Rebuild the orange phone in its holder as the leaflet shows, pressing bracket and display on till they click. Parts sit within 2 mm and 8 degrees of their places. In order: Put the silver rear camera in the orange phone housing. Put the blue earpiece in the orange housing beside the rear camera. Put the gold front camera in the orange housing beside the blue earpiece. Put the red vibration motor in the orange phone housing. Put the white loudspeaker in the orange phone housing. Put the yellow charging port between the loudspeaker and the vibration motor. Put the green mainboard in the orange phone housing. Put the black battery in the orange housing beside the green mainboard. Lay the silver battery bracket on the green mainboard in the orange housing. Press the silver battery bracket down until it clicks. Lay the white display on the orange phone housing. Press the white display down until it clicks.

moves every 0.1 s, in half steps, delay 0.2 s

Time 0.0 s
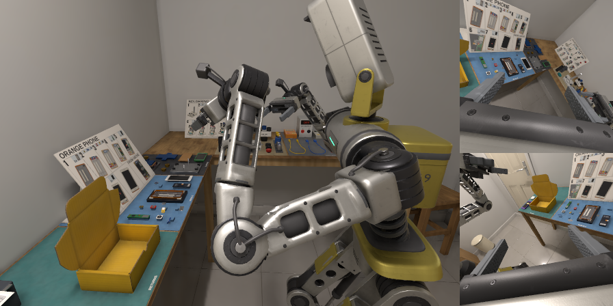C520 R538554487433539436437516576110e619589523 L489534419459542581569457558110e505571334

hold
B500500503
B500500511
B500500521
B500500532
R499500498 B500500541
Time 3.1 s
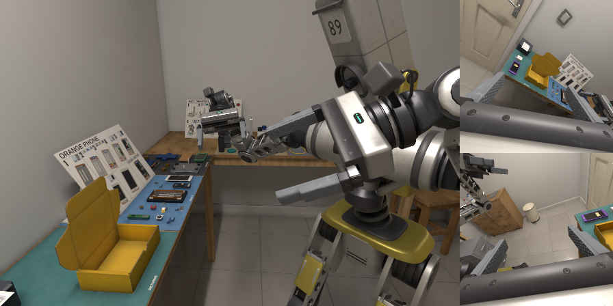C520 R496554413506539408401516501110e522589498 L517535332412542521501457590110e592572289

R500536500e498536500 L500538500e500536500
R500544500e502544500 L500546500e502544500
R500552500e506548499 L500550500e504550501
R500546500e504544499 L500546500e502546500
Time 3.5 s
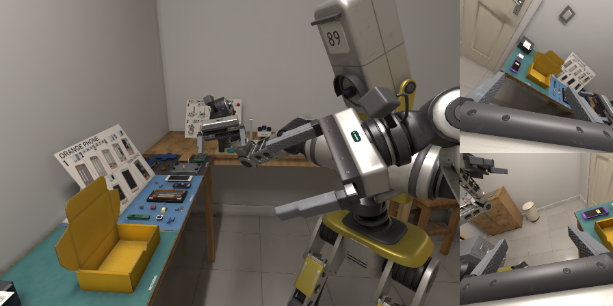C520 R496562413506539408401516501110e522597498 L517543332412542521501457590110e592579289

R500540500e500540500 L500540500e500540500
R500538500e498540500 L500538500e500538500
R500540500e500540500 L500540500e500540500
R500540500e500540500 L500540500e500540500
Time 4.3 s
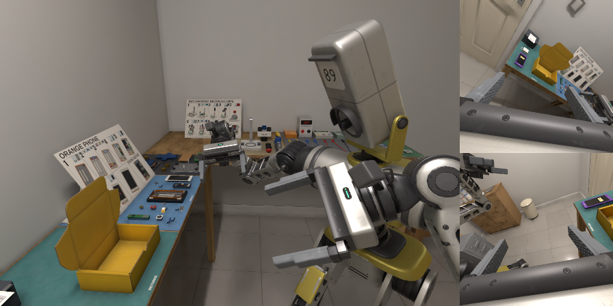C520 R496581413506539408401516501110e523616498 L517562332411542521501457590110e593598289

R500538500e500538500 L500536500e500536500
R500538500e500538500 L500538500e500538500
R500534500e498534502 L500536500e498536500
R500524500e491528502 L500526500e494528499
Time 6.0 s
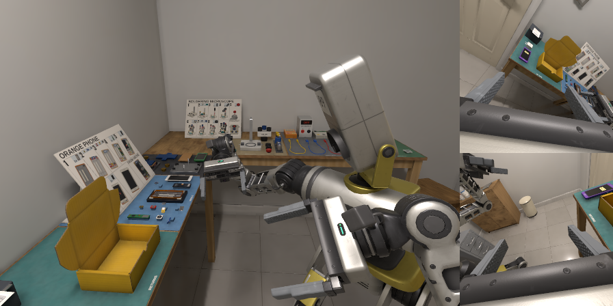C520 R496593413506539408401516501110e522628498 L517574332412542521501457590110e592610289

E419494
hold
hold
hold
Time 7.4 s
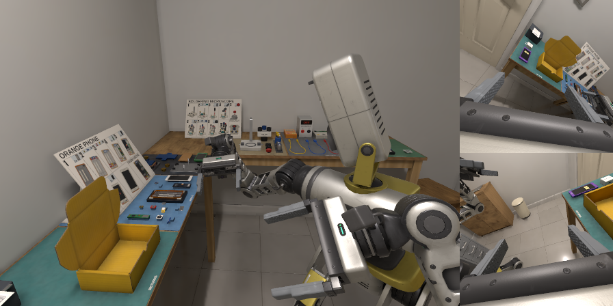C520 R489594424492541409402514515108e525631498 L517574332412542521501457590110e592610289

R446508591508538501460e523502508
R445510592510542500468
R448510593510544500500
R450510593509544499500
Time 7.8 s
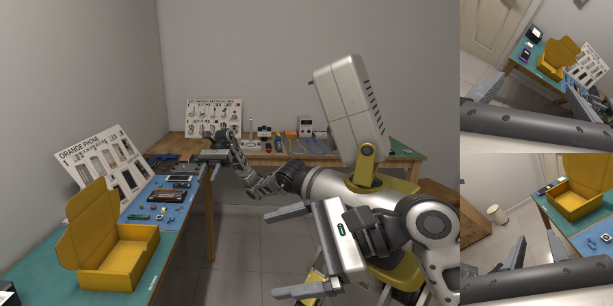C520 R477595444466547418411512544036e530633499 L517574332412542521501457590110e592611289

R454514595510546498500
R458514593510548498500
R461516591510550498500
R465518590511552495500
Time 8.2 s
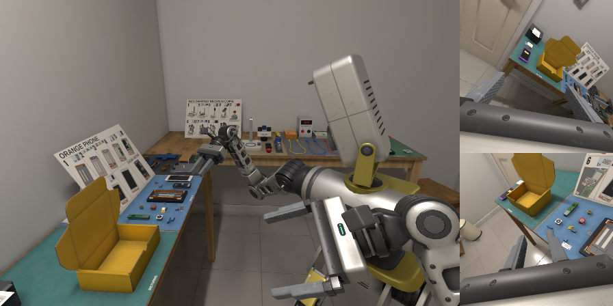C520 R467598465441552438432509572036e534633500 L517574332412542521501457590110e592610289

R470520589510554493500
R476522585510554493500
R484524582510556493500
R491524577509556491500
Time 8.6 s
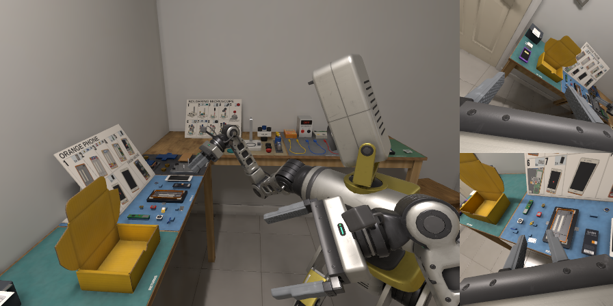C520 R461603485425559470466505594036e538632502 L517574332412542521501457590110e592610289

R497522563506550491500
R500518546504540492500
R501512529504526495500
R502508513502514499500
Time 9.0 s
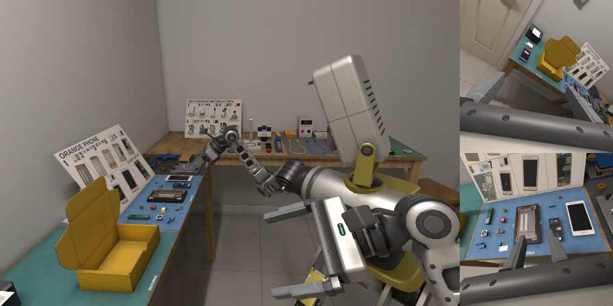C520 R460608499424565502504501600036e542631503 L517574332412542521501457590110e592610289

R502504506
hold
hold
hold
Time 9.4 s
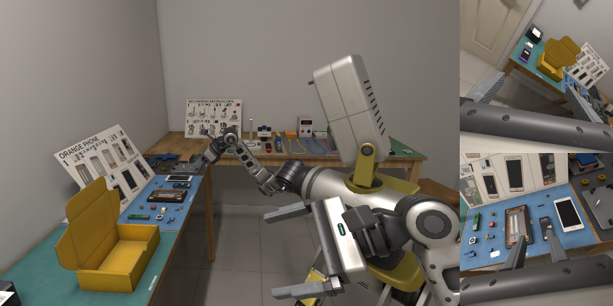C520 R460609501425565507510500600036e543631504 L517574332412542521501457590110e592610289

R486502505500506500500
R468506513500512500491
R446510521501522502500
R427516529502530503500
R416520534502534506500
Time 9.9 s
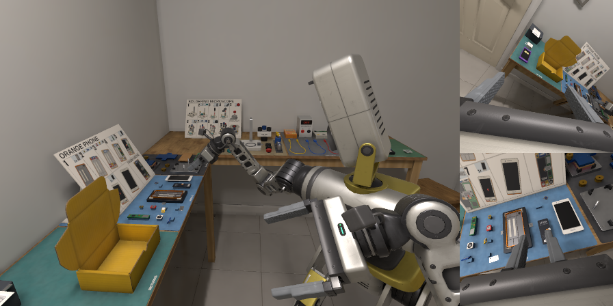C520 R456609503425565511514500599027e541630504 L517574332412542521501457590110e592610289

R411522537502538506500
R409524537503540505500e447456505
R409526537503538505500
R410534536502536506500
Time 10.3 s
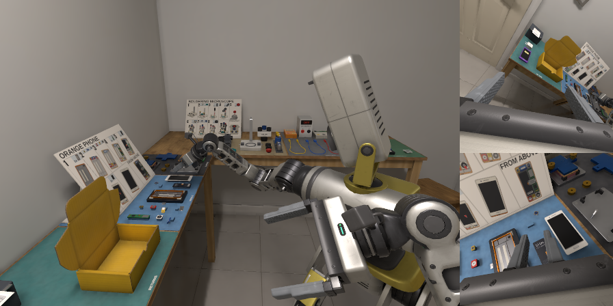C520 R436614511430563533543500590027e529622505 L517574332412542521501457590110e592610289

R415538532501536504500
R432540528502530503500
R450538520502520503500
R474530511501512502500
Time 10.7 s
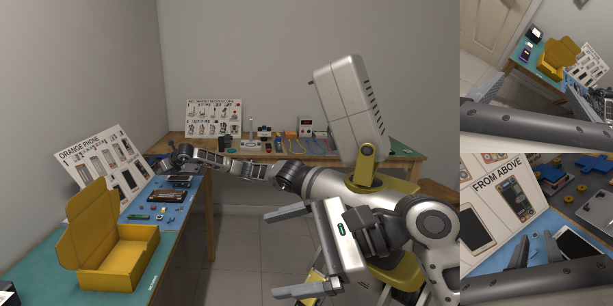C520 R417622518440560553566500575027e516611503 L517574332412542520501457590110e592610289

R491520504
hold
hold
R500500500
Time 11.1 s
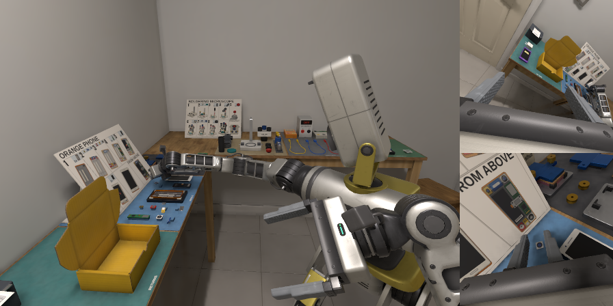C520 R412628521444559558571499570027e513608502 L517574332412542521501457590110e592610289

hold
R500502500
R500508500500496500500
R500512503501492502500
R500512503501494502500
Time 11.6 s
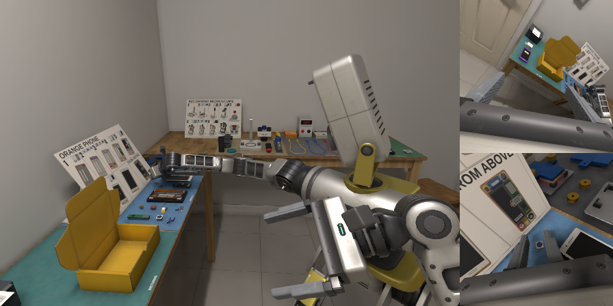C520 R412629521443559557570500571027e513609502 L517574331412542521501457590110e592610289

R500512500500496500500
R499514498
R500516500
R500512500
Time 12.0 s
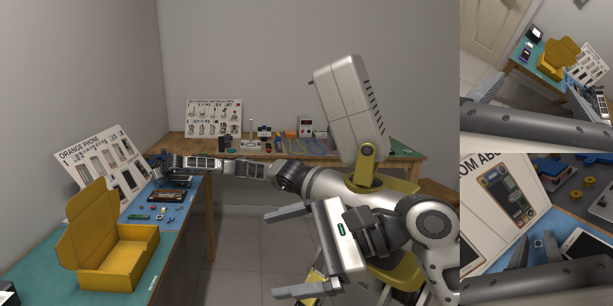C520 R412632521440559555568500574027e515610503 L517574332412542521501457590110e592610289

R500508500500500500485
hold
hold
hold
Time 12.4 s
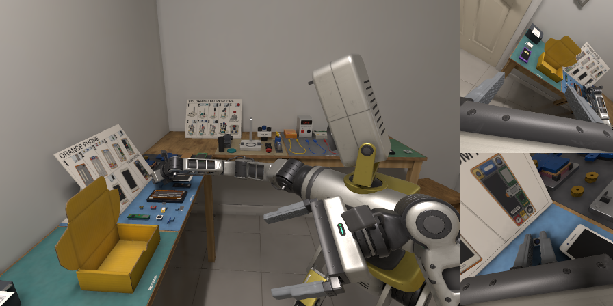C520 R412633521440559555568500574014e515611503 L517574332412542521501457590110e592610289

R500498500
R502486499
R501474494500496500500
R506466474500484500500
R512468455500470500500
R518476441500460500500e534524510
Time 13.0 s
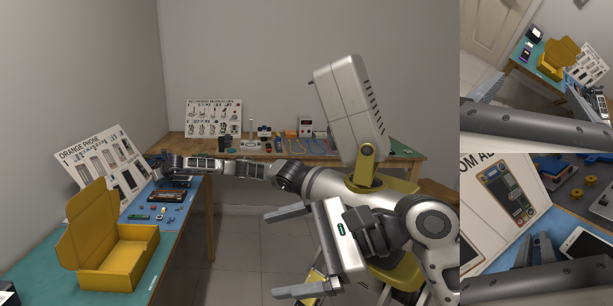C520 R412629520439559553565500576014e516612503 L517574332412542521501457590110e592610289

R519486433500454500500
R521494429500452500500
R520500430500452500500
R516506440500458500500
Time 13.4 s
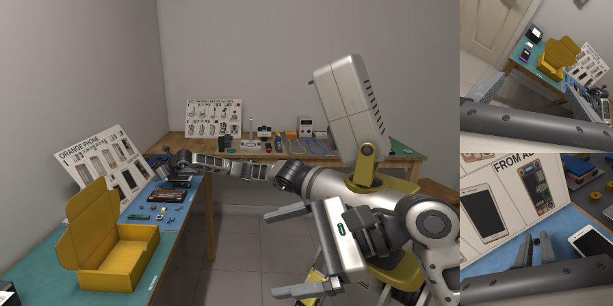C520 R416625506425559531539500592014e524618505 L517574332412542521501457590110e592610289

R514510451500468500500
R508512470500480500500
R504510488499490498500
R502508496
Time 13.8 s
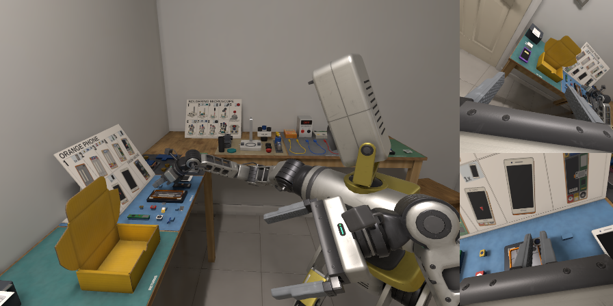C520 R420626494419558509511499599014e529621505 L517574332412542521501457590110e592610289

hold
hold
hold
R499504498
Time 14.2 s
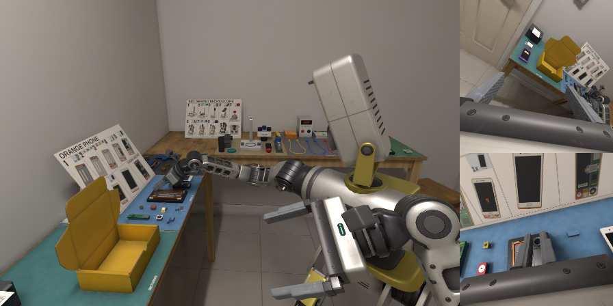C520 R420627493420559507508500600014e529622505 L517574332412542521501457590110e592610289

R499508498500498500500
R500506500
R501504502500500500505
hold
R500502500
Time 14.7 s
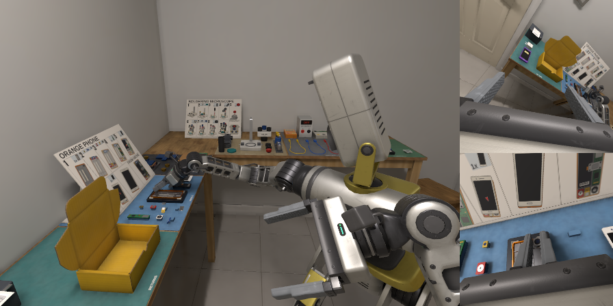C520 R420629493420559506508500600014e530622505 L517574332412542521501457590110e592610289

hold
hold
hold
R504490492499500496500
R508482480499500488518
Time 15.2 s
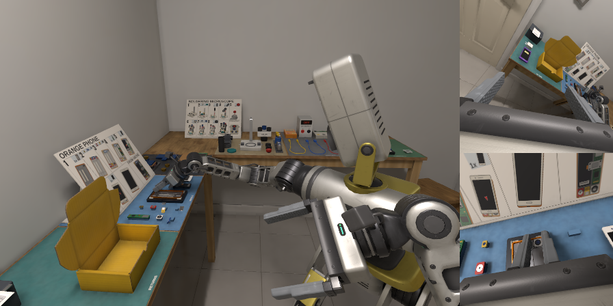C520 R420629493420559506508500600019e530622505 L517574332412542521501457590110e592610289

R516480460500498478500
R524484444497498468500
R531488432496498459500
R535494424496496456500
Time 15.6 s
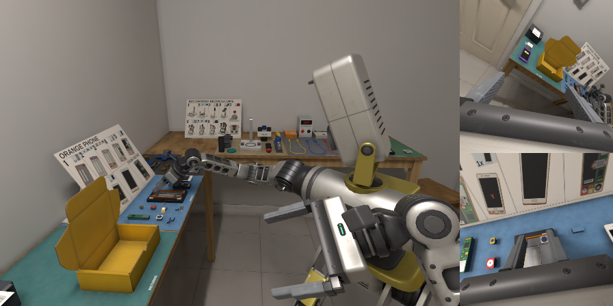C520 R423626486427569505507500600037e523616505 L517574332412542521501457590110e592610289

R536498422497496453500
R536502422498496452500
R536504422500496454500
R537506423498498455500
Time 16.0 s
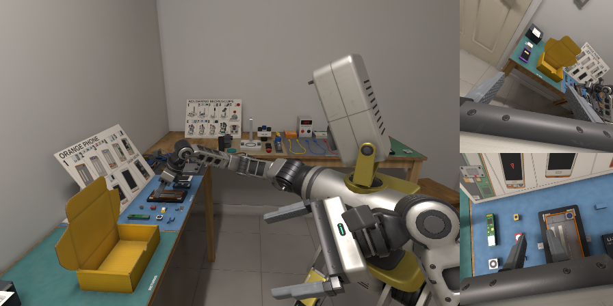C520 R430624469455589502504500600037e511602502 L517574332412542520501457590110e592610289

R538510422497498453500
R538514425498496455500
R530516435498496462500
R523518450498498470500
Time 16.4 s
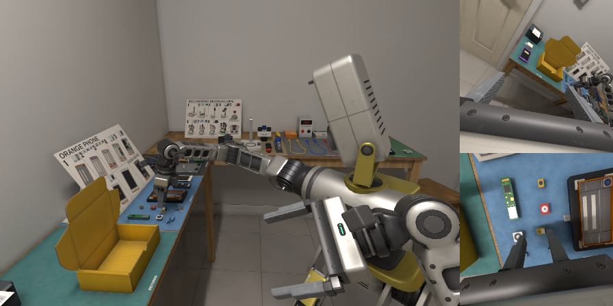C520 R439626452488599501502500600037e500586493 L517574332412542520500457590110e592610289

R515518470497500482500
R505514487498500494500
R502506496
hold
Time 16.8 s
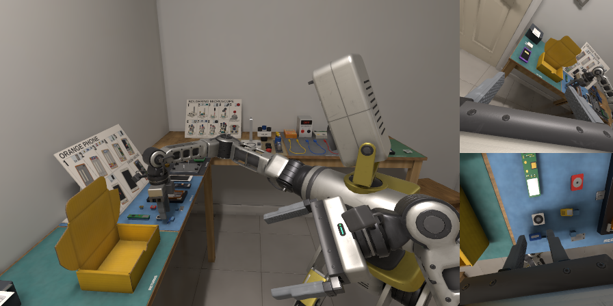C520 R443630443507600500502500600037e495580488 L517574331412542520501457590110e592610289

hold
hold
R498504501499502506500
R497510500500504510500
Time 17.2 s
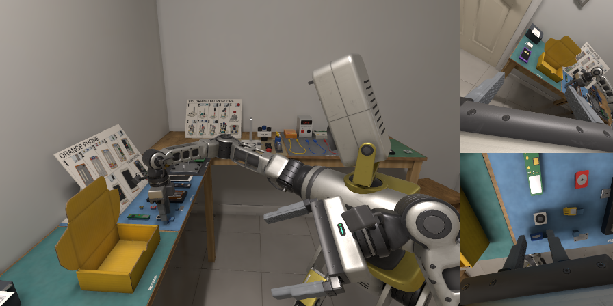C520 R443630443507600500501500600037e496581488 L517574332412542521501457590110e592610289

R499514498500504510500
R499516498
R500512500
R500508500
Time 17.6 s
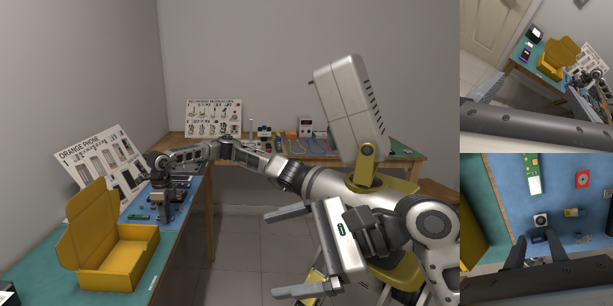C520 R443633442501600499504501600037e497583490 L517574332412542521501457590110e592610289

R500504500
hold
R500500500500500500485
hold
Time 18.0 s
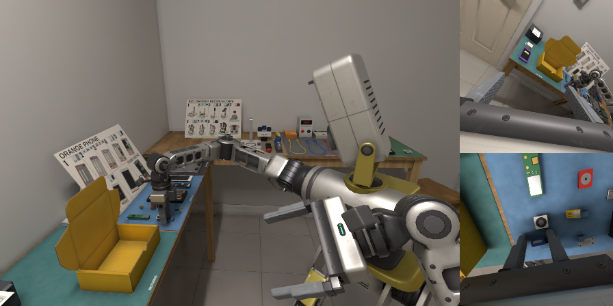C520 R443634442501600499503501600037e497583490 L517574332412542521501457590110e592610289

hold
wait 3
R500484503501500502500
R495468511501500504500
R481462533501502519500
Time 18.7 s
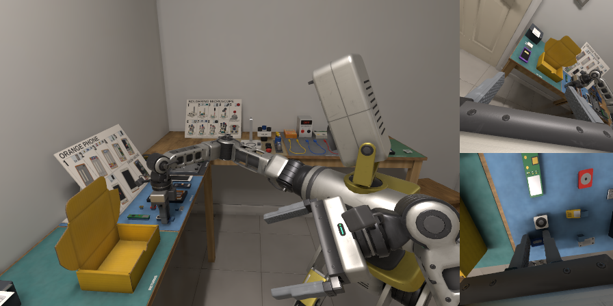C520 R443634443501600499504501600024e497583490 L517574332412542521501457590110e592610289

R468466559501502533500
R461474576501502540500
R455480585502502545500
R453488589504504548500e546578531
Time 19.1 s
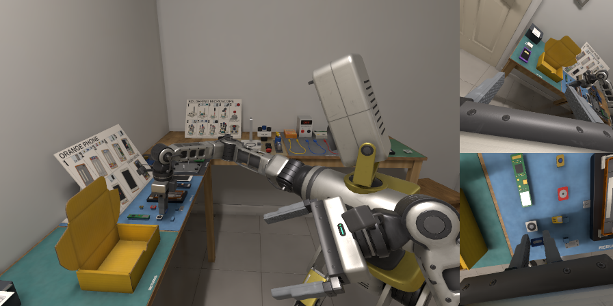C520 R438626452483599500504501600024e503591497 L517574332412542521501457590110e592610289

R453494589504504548500e550572526
R453500589504502548500e554570521
R455504585504502548500
R463510572504504541500
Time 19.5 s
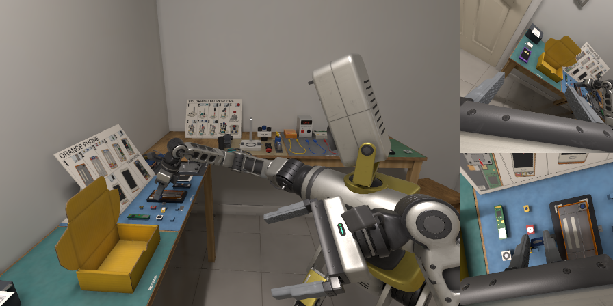C520 R428624471449586502506501600024e514608503 L517574332412542521501457590110e592610289

R470514558505504531500
R481514535504502519500
R493514515501500509500
hold
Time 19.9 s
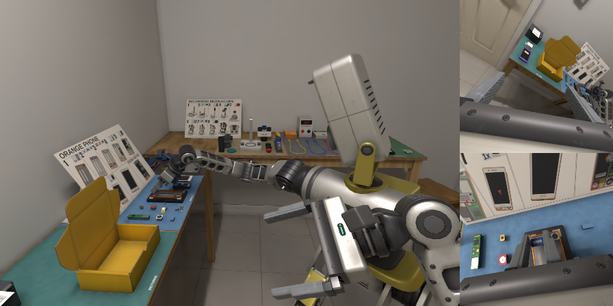C520 R420626486428569506508500600024e522618504 L517574332412542521501457590110e592610289

hold
hold
R499506498500500503500
R499510498499500506500
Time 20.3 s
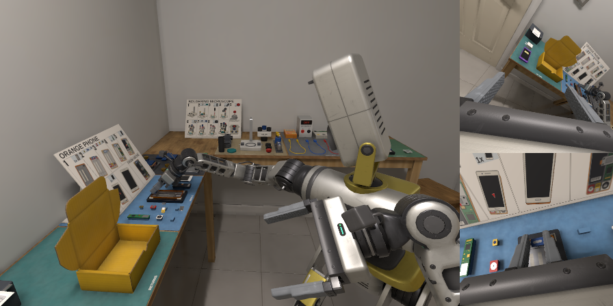C520 R419627487426567506508500600024e523619504 L517574332412542521501457590110e592610289

R500510500
R500506500500500500505
hold
hold
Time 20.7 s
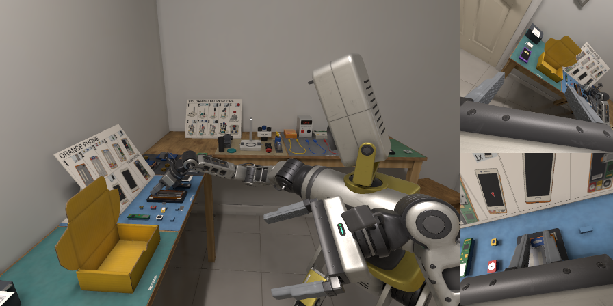C520 R419629487425565506508500600024e524620504 L517574332412542521501457590110e592610289

R500500500
hold
hold
R498492494
R496482483501502502494
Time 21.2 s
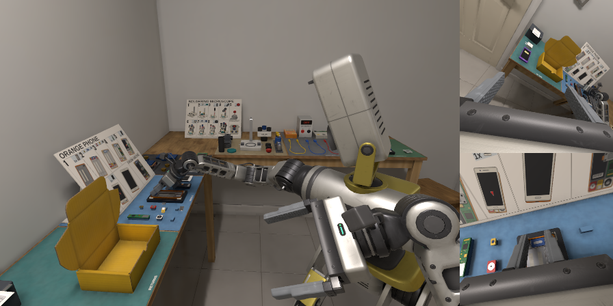C520 R419629487425566506508500600029e524620504 L517574332412542521501457590110e592610289

R489480464500502503500
R482486447501500504500
R479492434501500504500
R479498432501500504500
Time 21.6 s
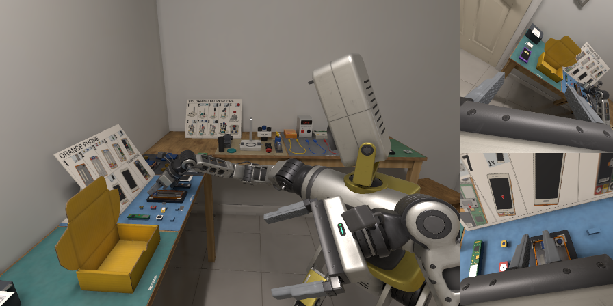C520 R417626480423564507509500600023e520617503 L517574332412542521501457590110e592610289

R482504439501500504500e471464496
R486508451501500504500
R491510470500500503500
R495508486
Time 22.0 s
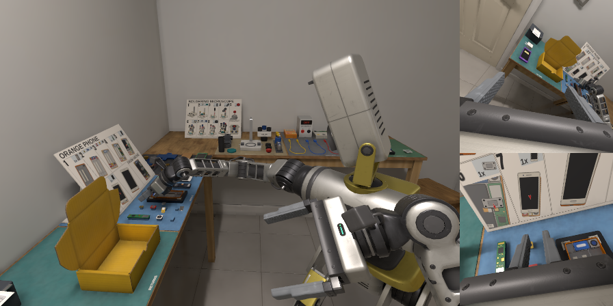C520 R413627466421561508509499600023e514610502 L517574332412542520501457590110e592610289

hold
hold
R500500500
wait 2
R500504500
